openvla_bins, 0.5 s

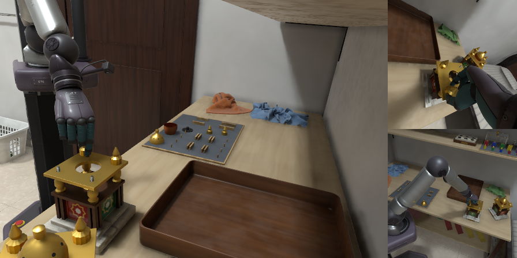R -255 44 651, -8 93 36, 54 35 -77, 13, tips 14 27 123, 15 66 125, 6 45 69, -10 42 62, -22 40 56. Camera 472, 8 -93 -37

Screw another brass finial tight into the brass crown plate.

128 128 128 128 128 128 11 116 135 128 140 121 128 128 128 128 128 128 128 128 128 128
